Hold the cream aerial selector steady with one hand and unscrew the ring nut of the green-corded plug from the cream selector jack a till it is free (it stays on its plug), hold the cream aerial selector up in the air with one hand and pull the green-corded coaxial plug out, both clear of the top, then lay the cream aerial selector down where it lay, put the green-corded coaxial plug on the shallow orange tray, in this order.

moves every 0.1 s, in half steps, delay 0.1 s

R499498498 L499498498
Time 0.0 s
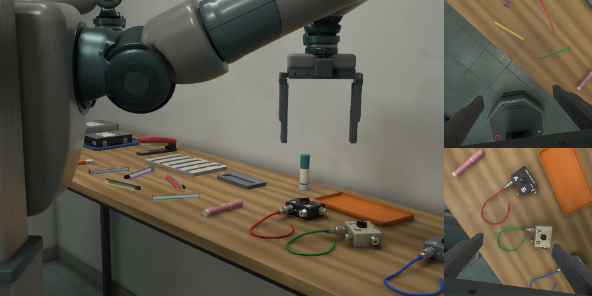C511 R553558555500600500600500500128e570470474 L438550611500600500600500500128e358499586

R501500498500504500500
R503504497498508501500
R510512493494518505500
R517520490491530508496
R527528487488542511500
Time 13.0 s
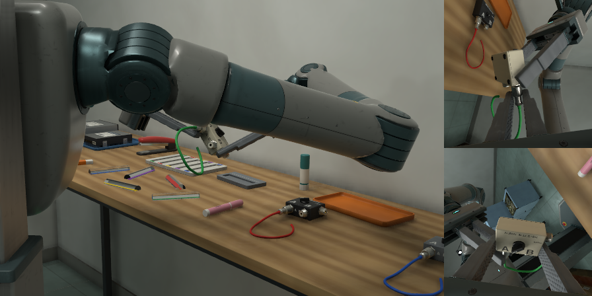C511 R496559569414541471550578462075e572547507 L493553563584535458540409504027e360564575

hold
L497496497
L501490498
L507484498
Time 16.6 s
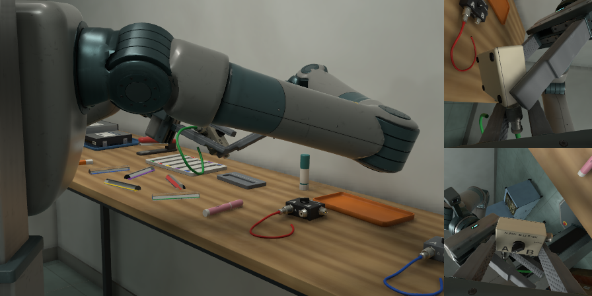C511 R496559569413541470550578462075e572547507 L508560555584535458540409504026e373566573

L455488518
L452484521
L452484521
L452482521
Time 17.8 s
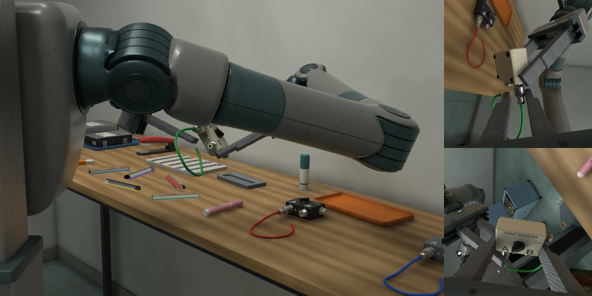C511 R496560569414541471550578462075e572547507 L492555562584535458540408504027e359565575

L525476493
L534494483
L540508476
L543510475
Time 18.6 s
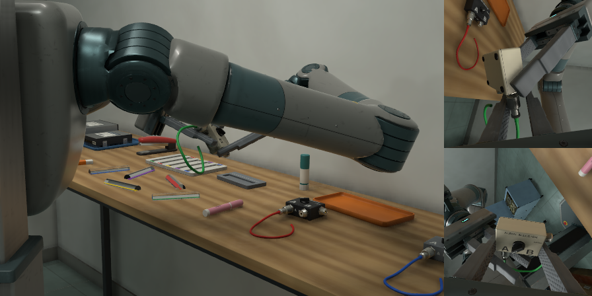C511 R497559569413540470549578462075e572547508 L503556558584535458541409504027e369564575

L520524481
L499530489
L477520502
L461502512
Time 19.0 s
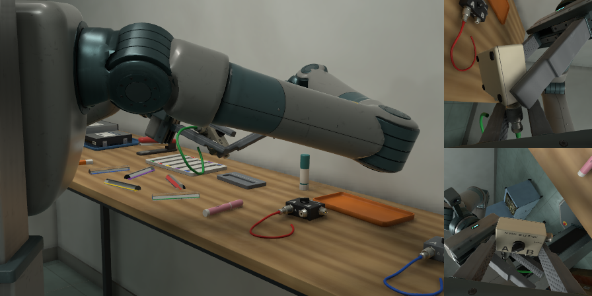C511 R496559569414541470550578462075e572547507 L508560555584535458540408504026e372566573

L455488518
L453484519
L452484521
L452484521
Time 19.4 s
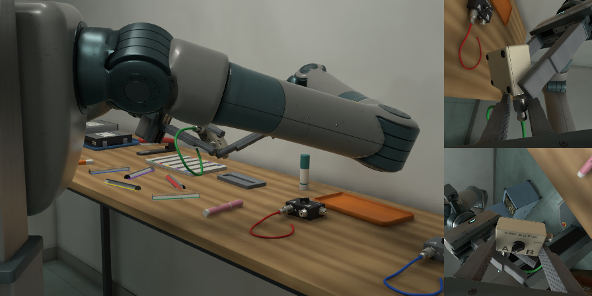C511 R496559569414541471550578462075e572547507 L501559558584535458540409503027e367566574

L452482521
L455480520
L473472513
L496466505
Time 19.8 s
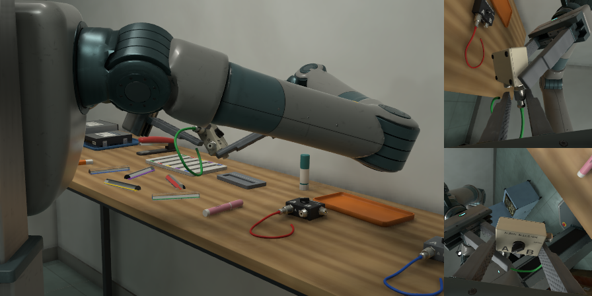C511 R496559569414541471550578462075e572547507 L494556561584535458540408504027e361565575

L519476493
L534494485
L540508478
L543510475
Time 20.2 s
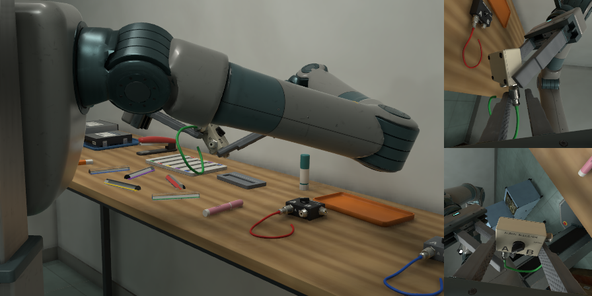C511 R496559569413540470549578462075e572547507 L496553562583536458541409504027e362563576

L543512473
L543512473
L543512473
L539514474
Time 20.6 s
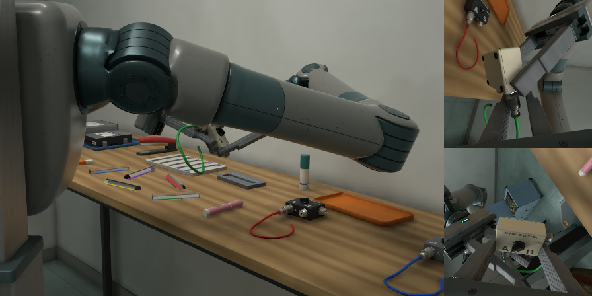C511 R497558569413540470549578462075e572547508 L503556558584536458541409504027e369564575

L520524481
L499530489
L476520503
L461504512
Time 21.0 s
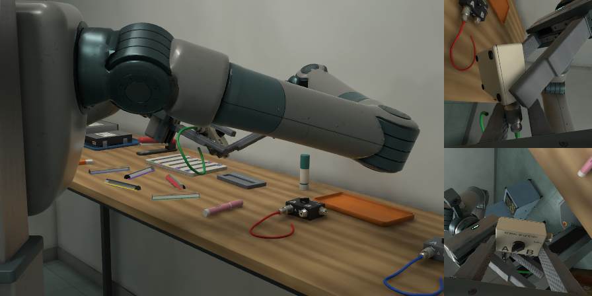C511 R496559569414541470550578462075e572547507 L508560555584535458540409504026e372566573

L455488518
L453484518
L453482519
L453484519
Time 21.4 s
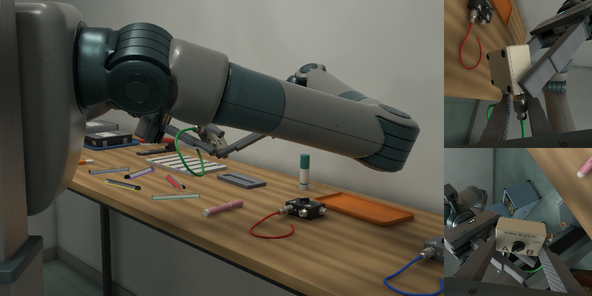C511 R496559569414542471550578462075e572547507 L501559558584535458540409504027e366566574

L453484519
L455482518
L471480512
L488480505
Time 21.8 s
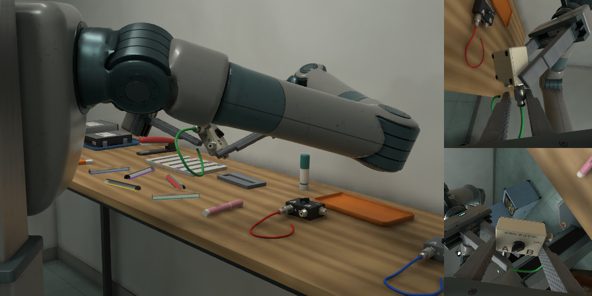C511 R496559569414542471550578462075e572547507 L494556561584535458540408504027e360565575

L500486500
hold
hold
L497496497
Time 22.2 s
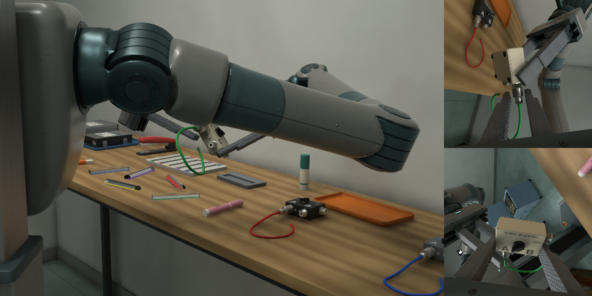C511 R496559569413541471550578462075e572547507 L493553562584535458540409504026e360563576

hold
hold
L502490499
L507484498
L519488491
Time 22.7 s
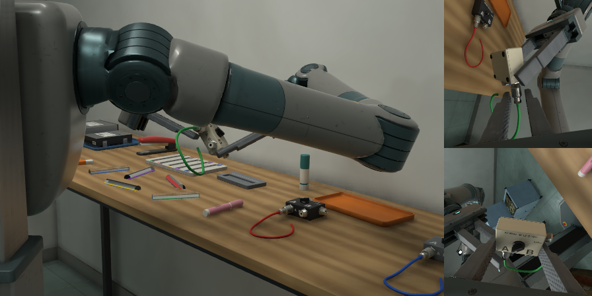C511 R496559569414541471550578462075e572547507 L493553562584535458540409504026e360563576

L530500484
L538508478
L541512474
L543514475
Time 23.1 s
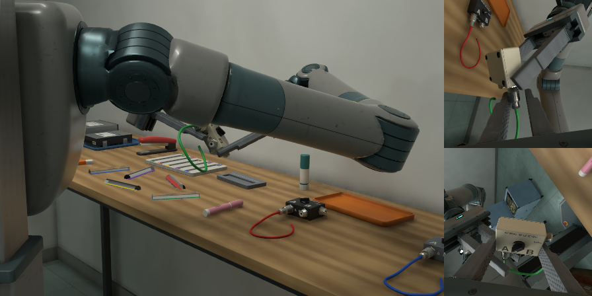C511 R496559569413540470549578462075e572547507 L498554560583536458541409504027e364563576

L543514475
L543512475
L538514476
L520524481
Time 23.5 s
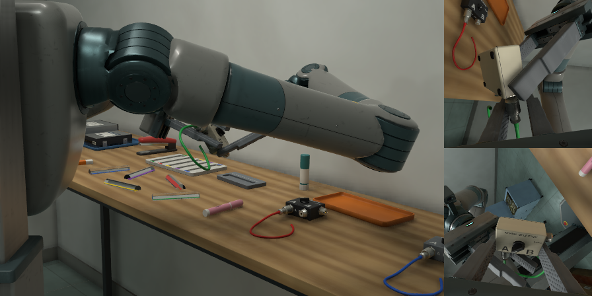C511 R496559569413540470549578462075e572547507 L506557556584535458540409504028e370564574

L496530491
L472522502
L459504511
L456488516
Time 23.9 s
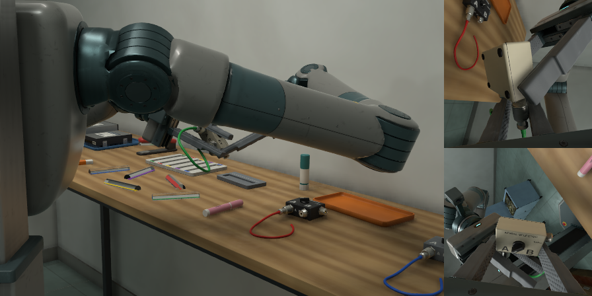C511 R496559569414541471550578462075e572547507 L506561555584535458540408504027e371567573

L455484518
L455484520
L453482519
L451482519
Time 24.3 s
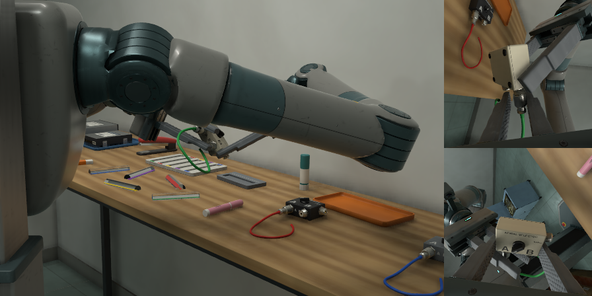C511 R496559569414541471550578462075e572547507 L498558559584535458540408504027e365566574

L455482518
L471482514
L488482505
L498486499
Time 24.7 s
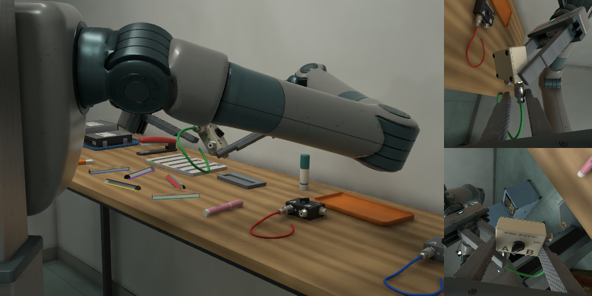C511 R496559569414541471550578462075e572547507 L492554562584535458540408504026e359564575

L501490498
hold
hold
hold
L499498496504490501500
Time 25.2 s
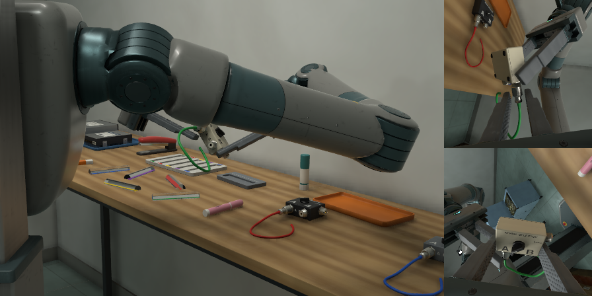C511 R496559569414541471550578462075e572547507 L492553562584535458540409504026e359563576

L497498495510480501500
L496498493516466503500e471488508
L495496490520456502500
L493494488522450502500
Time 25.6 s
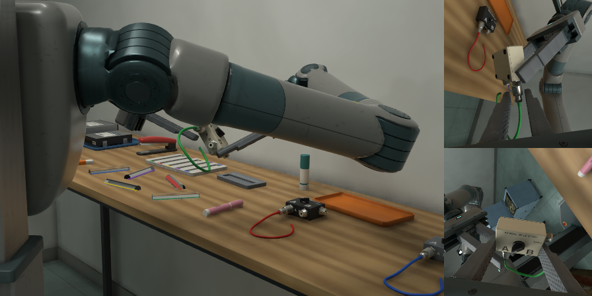C511 R496559569413541471550578462075e572547507 L493554562587538469541409504026e356562577

L493492490523448500500
L493490494519456499500
L495490496513468498497
L496492499508482500500
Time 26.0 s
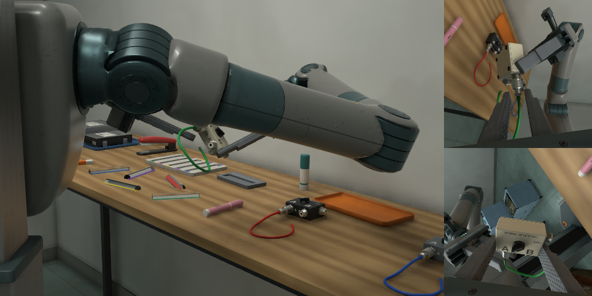C511 R496559569414541471550578462075e572547507 L492553560591541500541409504026e356564576

L496496499504492499477
hold
hold
hold
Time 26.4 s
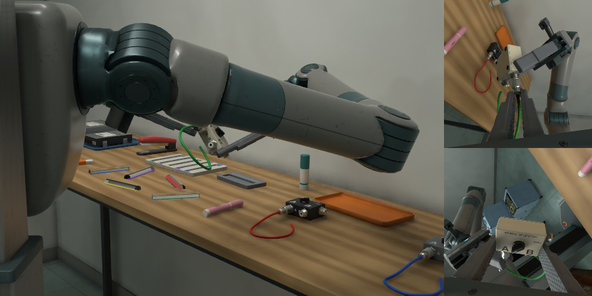C511 R496559570413541471550578462075e572547507 L491552560591541509540409504012e359565575

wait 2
L497498497
L496496493
L493496488
L492494483
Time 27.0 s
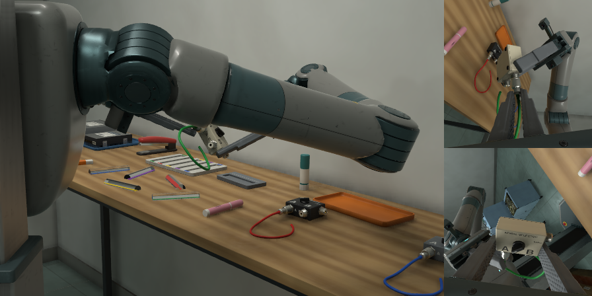C511 R496559569413541470550578462075e572547507 L491552560591541509540409504012e359565575

L491494481500500500500
L492494479
L492494479
L491494481
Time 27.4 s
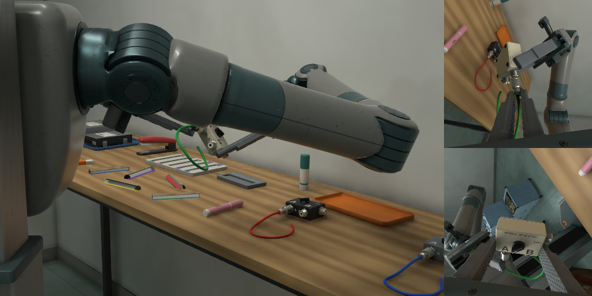C511 R496559569414541470550578462075e572547507 L490552557591541509541409504012e359566575

L494494486
hold
hold
hold
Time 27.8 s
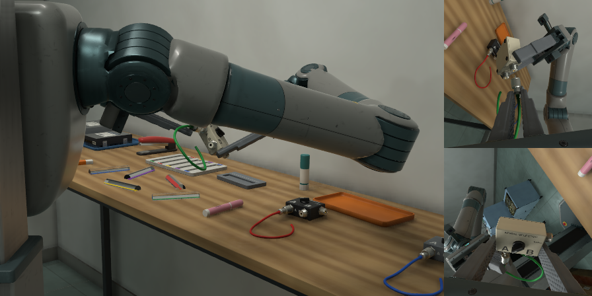C511 R496559569413541471550578462075e572547507 L490551556591541509541409504012e359566575

R501498502 L494488500
R506500508 L491478502
R518506511497504495500 L490462505500502500500
R535514508492510491500 L493452510498506499500
R559524497486520483500 L504458514499514498500
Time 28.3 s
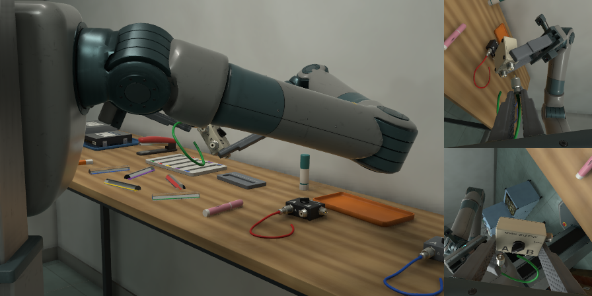C511 R497560571414541471550578461075e572547508 L489548556591541509541409504012e359564576

R584532483480530475500 L521474514499522498500
R601538469475538470500 L546504513497532495500
R614540460470542466500 L567532513497538495500e518494501
R617544455469544464500 L579554515496544493500e537506494
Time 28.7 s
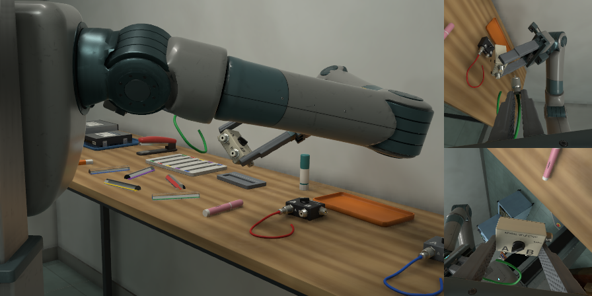C511 R511565569415549480551566445075e577537498 L492544559592540497540408500012e358557579

R620544454467544463500 L582562518496544493500e558514488
R620544452467544463500 L576560518496540493500
R623542451469544464500 L567552513497534495500
R623542449469544462500 L550538508499526496500
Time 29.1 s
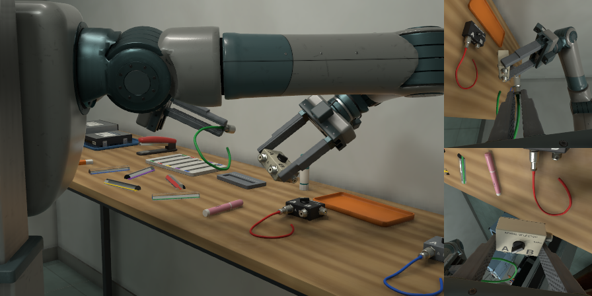C511 R532574562423563491544542421075e580510486 L506554562589536472536407492012e366559578

R623542449469544462500 L532524503499518498500
R620542447469544464500 L515512500
R615544450468540466500
R598550456474534469500
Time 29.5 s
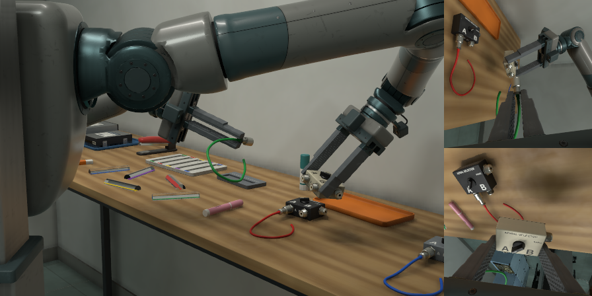C511 R554582554437578497527518405075e577492481 L514560564585534460533406489012e376561574

R577558466480528475500
R548566477488518484500
R525570486492510491500 L499498498
R508564494
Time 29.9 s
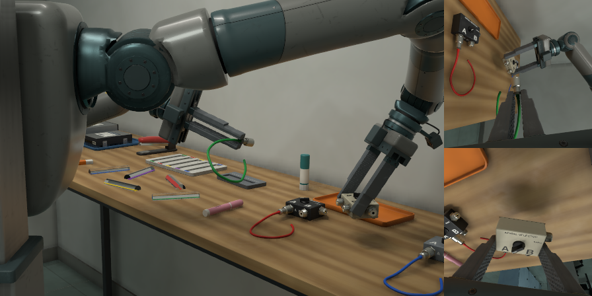C511 R569592548449586496511502401075e577489482 L514560564585534460533406489012e376561574

R501554496
R499538498
R499526498
R498514499
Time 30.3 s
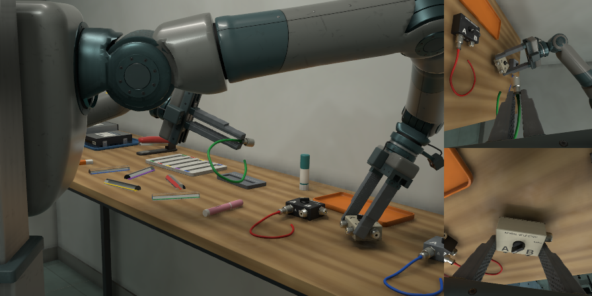C511 R570603547450586495509500400075e578497484 L514560564585534460533406489012e376561574

hold
hold
R499498498
hold
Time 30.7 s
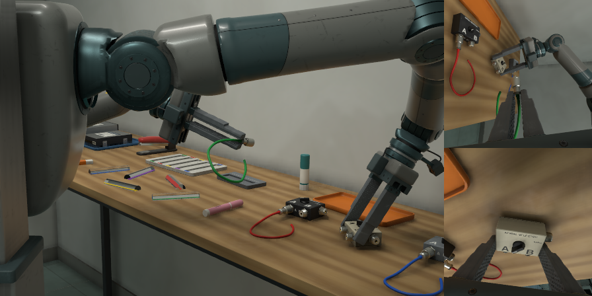C511 R570605547450586495509500400075e579499484 L514560564585534460533406489012e376561574

hold
R497498497500500500521
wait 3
R501494498
R505486497
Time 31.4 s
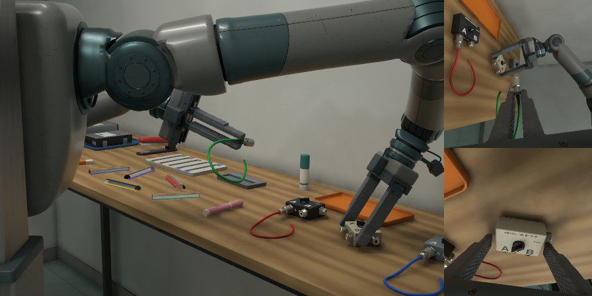C511 R570605547450586495509500400096e579499484 L514560564585534460533406489012e376561574

R513472500
R521458500
R522444502
R519432506500496500500
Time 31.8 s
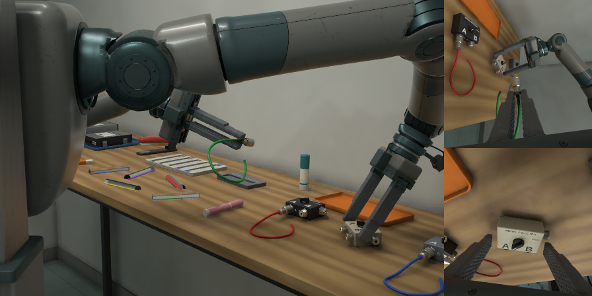C511 R572602548450586495509500400096e578497484 L514560564585534460533406489012e376561574

R500424515498492499492
R474422524498484501500e498492514
R442424533496478501491
R417426540495474503500
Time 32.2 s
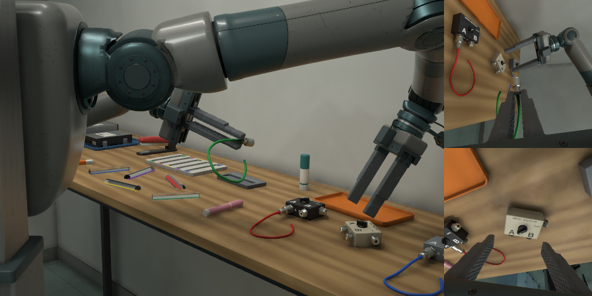C511 R573590550450586493513499401088e578493484 L514560564585534460533406489012e376561574

R407428541495472503491
R412436539495474503500e504534537
R421442533495478503491e498510543
R419440535497478503500e483458564
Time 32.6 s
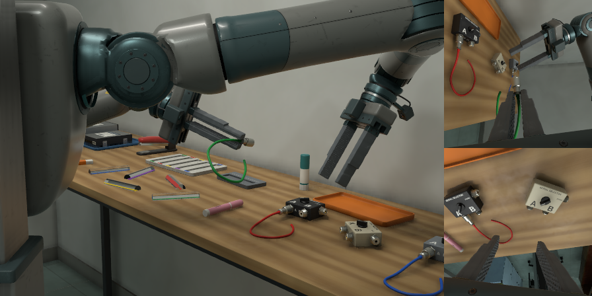C511 R559577558452586482529496405069e578496489 L514560564585534460533406489012e376561574

R409432540496474505491
R397426547494470505500
R392426550494468505493
R396428549494470505500
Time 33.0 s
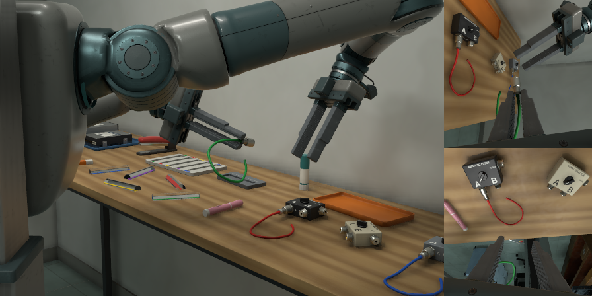C511 R544567564454584471544494410051e574485501 L514560564585534460533406489012e376561574

R406434543496474505500
R425446534497480503500
R447460524499486502500
R467474513499492502500
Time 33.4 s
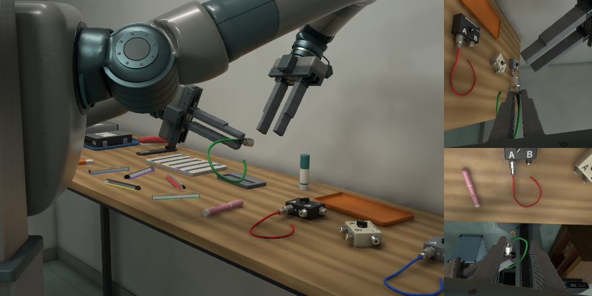C511 R528556572458582461559491419044e564473517 L514560564585534460533406489012e376561574

R484486504499496502497
hold
hold
hold
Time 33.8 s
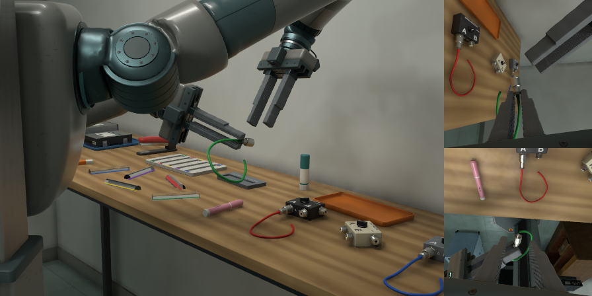C511 R524553574459581459562491422041e561471521 L514560564585534460533406489012e377561574

hold
R495504496
R492510491500500500497
R486522485
R481530480500500500497
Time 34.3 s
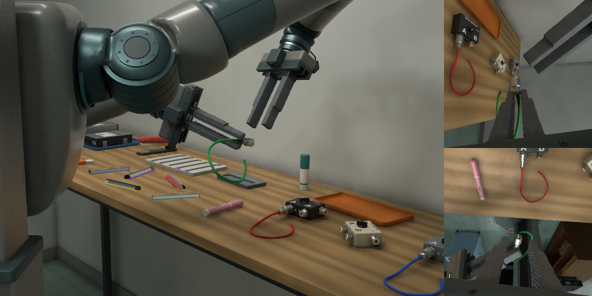C511 R523554574459581459562491422038e561471521 L514560564585534460533406489012e376561574

R478536477
R477538479
R480532482
R486522485
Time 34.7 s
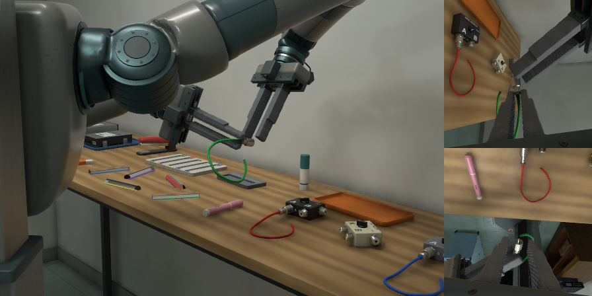C511 R520560570459581459562491422035e563473520 L514560564585534460533406489012e376561574

R492510491
hold
hold
R499498498502500501465
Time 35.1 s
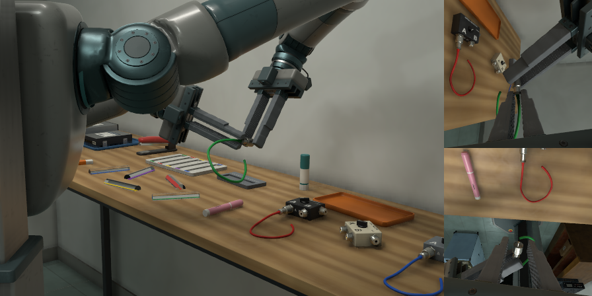C511 R519563569459581459562491422035e563474520 L514560564585534460533406489012e377561574

hold
hold
hold
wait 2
L497498497501500498518
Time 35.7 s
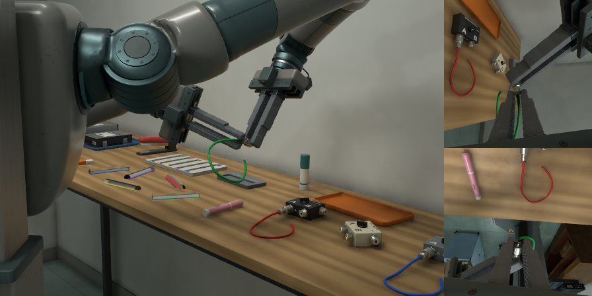C511 R519563569459582459562492422017e564474519 L514560564585534460533406489012e376561574

hold
hold
hold
L496496499500500500504
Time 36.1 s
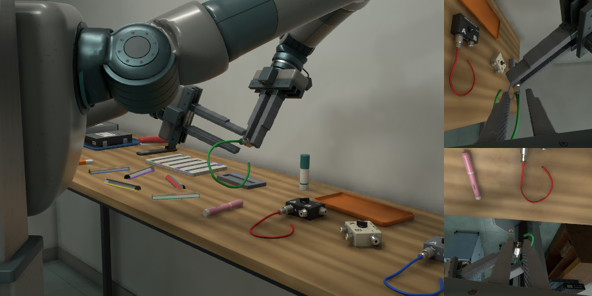C511 R519563569459582459562492422017e564475519 L514560564585534460532406489030e376562574

L491494502
R500498500 L479490506500500500511
R505498504 L467486513
R517502513 L458482517502500501511
